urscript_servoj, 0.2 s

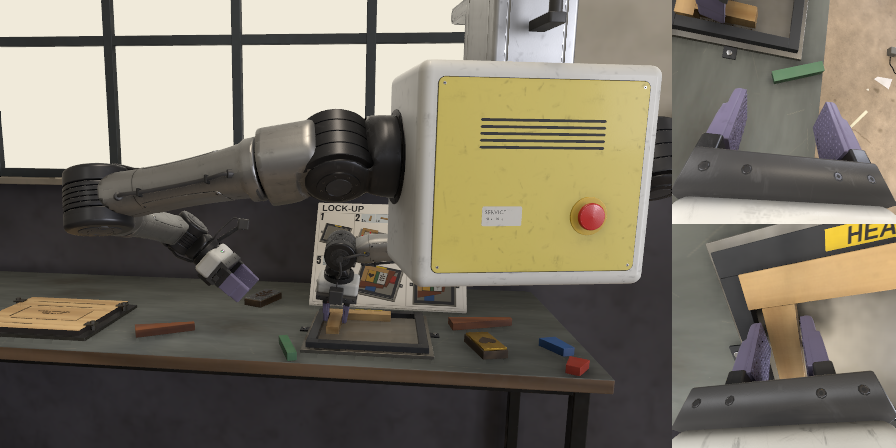R joints 61 -11 -89 66 -135 80 93, 500 185 884, 29 3 -96, -20 -98 -9, 34. L joints 47 76 -67 95 129 -73 81, 413 393 978, -15 -74 -66, -98 20 0, 70. Torso joints 411. Base. Camera -685 307 1288, 98 -10 -15, -10 -100 1
servoj([1.0707, -0.1983, -1.5587, 1.1450, -2.3510, 1.3889, 1.6202]) # right
rq_move(163) # right
servoj([0.8205, 1.3204, -1.1611, 1.6521, 2.2570, -1.2784, 1.4181]) # left
rq_move(64) # left
set_torso([0.411])
set_base([0.000, 0.000, 0.0000])

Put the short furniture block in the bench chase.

servoj([1.0466, -0.1278, -1.5347, 1.2651, -2.3899, 1.3142, 1.6789]) # right
servoj([0.8211, 1.3203, -1.1609, 1.6510, 2.2567, -1.2795, 1.4179]) # left
set_base([0.000, 0.000, -0.0003])
